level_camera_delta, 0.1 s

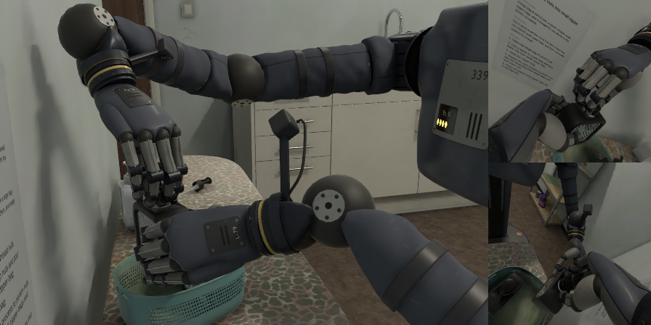R -114 186 541, 0 100 0, 71 0 -70, 27, tips 16 26 124, 21 68 126, 4 68 125, -12 67 122, -28 70 109. L -99 240 517, -49 44 75, 85 5 53, 34, tips 15 -21 124, 21 -70 126, 4 -70 125, -12 -70 122, -28 -88 110. Camera 1126, -1 27 96, 100 3 0

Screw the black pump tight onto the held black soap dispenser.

R500500500500500500495t499504500i500501500m500496500r500495500l500495500 L500500500500500500485t503465488i499519495m500510497r500505499l500499500
